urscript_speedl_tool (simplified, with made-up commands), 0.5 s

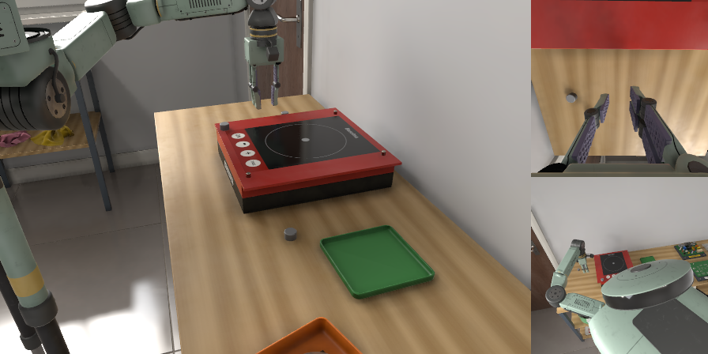R -11 357 1020, 0 100 -1, -96 -1 -27, 33. Base. Camera 441, -2 50 87, 100 3 0

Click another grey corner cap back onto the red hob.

speedl(in_tool([-0.119, -0.127, 0.078, 0.00, 0.00, 0.00]), a=5)
rq_move(184)
set_base([0.000, 0.000, 0.000])
